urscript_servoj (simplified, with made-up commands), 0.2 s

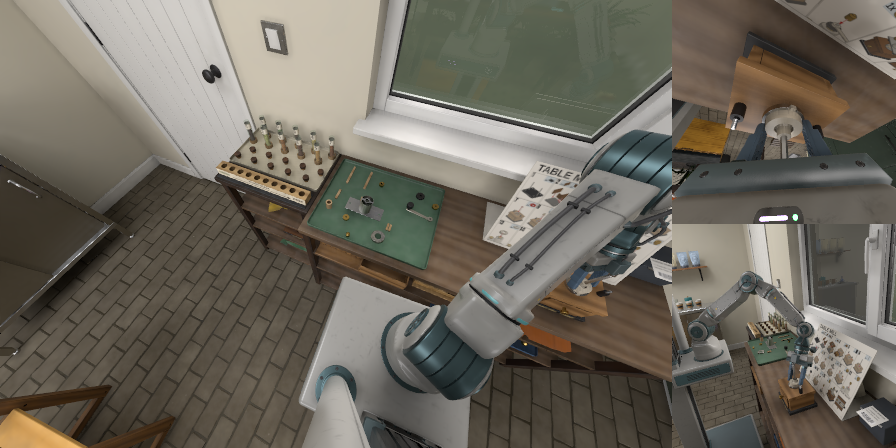R joints 25 52 -26 87 -7 54 -66, 403 -433 110, -41 -20 -89, 46 -89 -1, 51. Torso joints 540. Base. Camera -14 174 755, 47 18 -87, 35 -94 0
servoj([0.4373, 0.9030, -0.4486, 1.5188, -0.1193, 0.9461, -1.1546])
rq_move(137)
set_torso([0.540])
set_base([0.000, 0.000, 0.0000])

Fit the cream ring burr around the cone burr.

servoj([0.4379, 0.9079, -0.4474, 1.5198, -0.1182, 0.9392, -1.1522])
rq_move(161)
